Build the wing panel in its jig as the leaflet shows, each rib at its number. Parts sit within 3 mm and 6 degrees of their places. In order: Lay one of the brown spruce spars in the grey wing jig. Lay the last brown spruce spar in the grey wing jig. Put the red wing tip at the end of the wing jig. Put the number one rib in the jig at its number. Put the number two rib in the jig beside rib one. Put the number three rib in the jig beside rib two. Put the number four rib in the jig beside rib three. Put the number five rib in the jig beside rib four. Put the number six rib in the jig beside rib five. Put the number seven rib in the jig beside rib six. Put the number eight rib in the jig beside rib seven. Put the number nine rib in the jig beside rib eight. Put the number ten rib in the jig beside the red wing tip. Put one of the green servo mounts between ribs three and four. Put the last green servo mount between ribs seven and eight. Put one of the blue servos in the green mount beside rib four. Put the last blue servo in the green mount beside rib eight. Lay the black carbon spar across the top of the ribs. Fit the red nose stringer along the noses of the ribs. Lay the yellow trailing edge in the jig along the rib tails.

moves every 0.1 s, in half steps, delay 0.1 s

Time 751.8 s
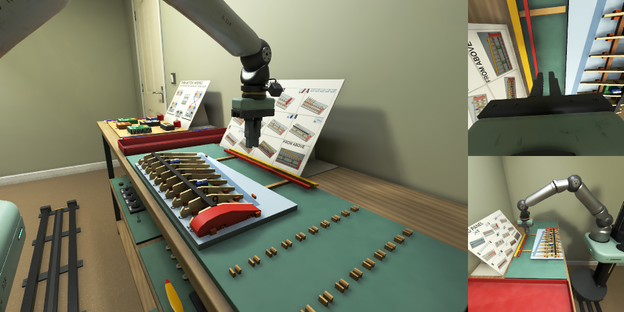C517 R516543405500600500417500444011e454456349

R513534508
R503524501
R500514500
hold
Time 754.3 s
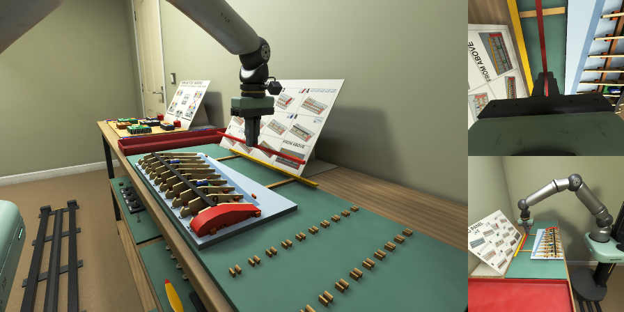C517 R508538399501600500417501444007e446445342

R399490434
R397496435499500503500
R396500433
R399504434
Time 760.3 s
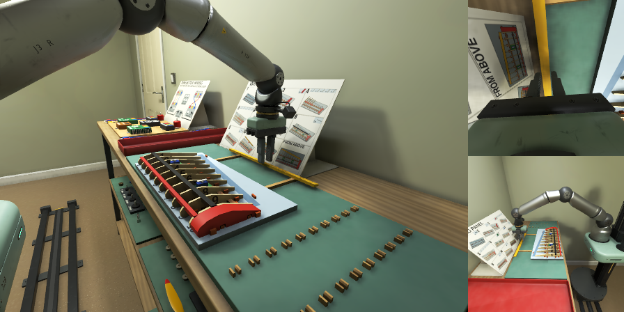C517 R524555411500600500417500444021e460468354

R500506500
R500502500
R500500500500500500479
R500500500
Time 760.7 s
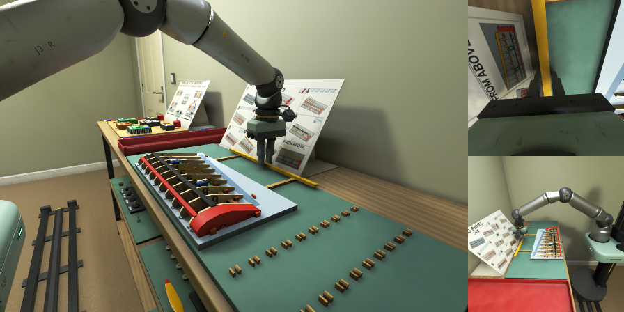C517 R524556411500600500417500444020e460468354

hold
hold
R500498500
R500484500
R500466500
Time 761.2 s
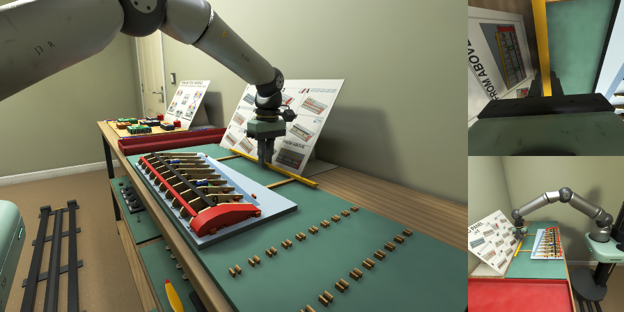C517 R524555411500600500417500444017e460468354

R492444494500502500500e491472484
R476436485
R448450464500506500500
R420474448500512500500
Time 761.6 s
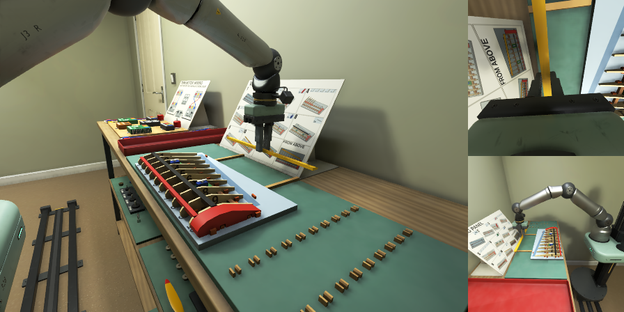C517 R518543407500600500416501446017e454457349

R408486437500514500500
R408494437499512503500
R419504446499510503500
R435514456498508501500
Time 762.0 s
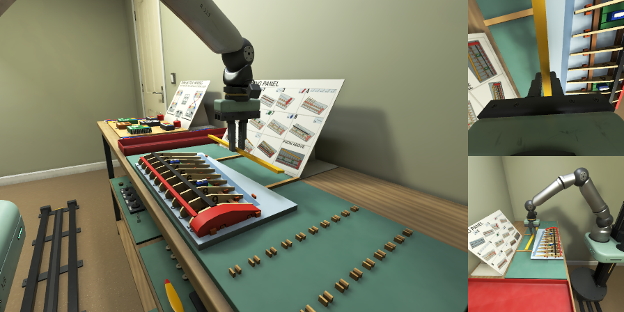C517 R499542394500600500411501454017e440440339

R459530471498506501500
R481542487
R493540498501502502500
R497530499
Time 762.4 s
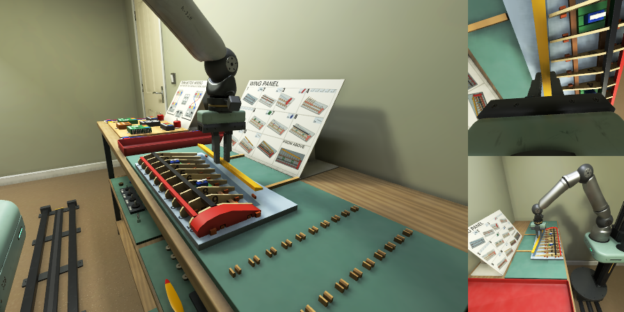C517 R493549390500600500410500457017e438439339

R500518500
R500508500
R500502500
hold
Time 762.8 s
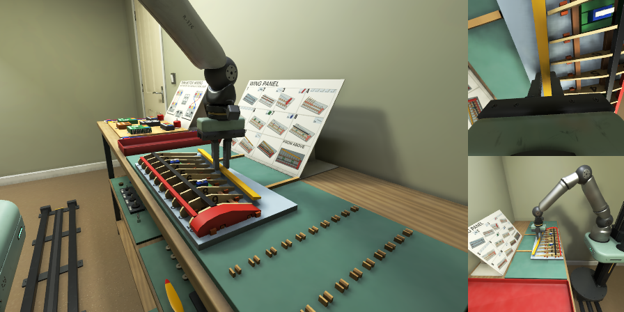C517 R493552390500600500410500457017e439440340

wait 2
R500506500
R500510500
R500508500
R497504499
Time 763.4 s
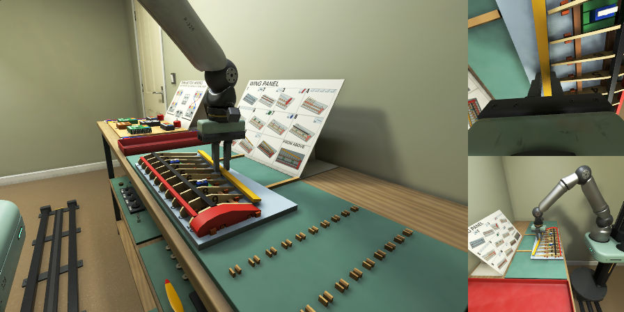C517 R493553390500600500410500457017e440441340

R497502497
R497500497
R497502499
R500506500
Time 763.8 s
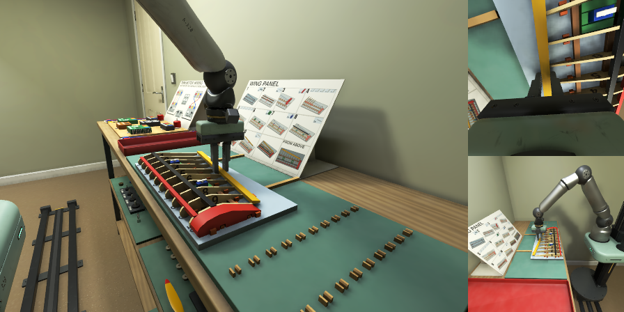C517 R492554389500600500410500457017e440440340

R501510502
R503508501
hold
R500502500
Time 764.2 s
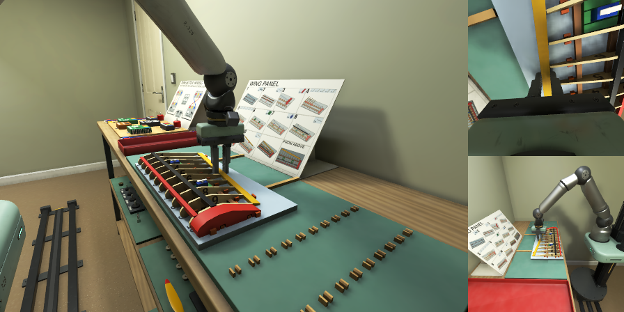C517 R492555389500600500410500457017e440441341

R500502500
hold
R500502500500500500510
R500502500500500500507
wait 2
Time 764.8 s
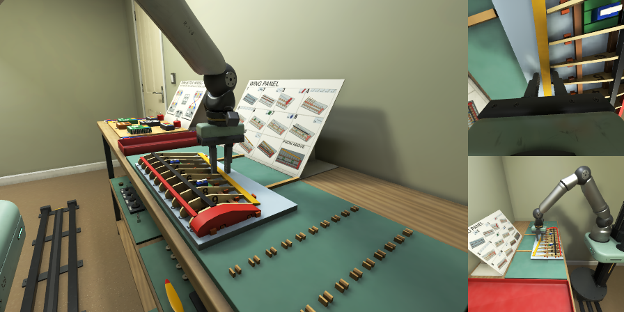C517 R492555389500600500410500457024e440441341

R500500500
R500486500
R500468500e493490483
R500442500
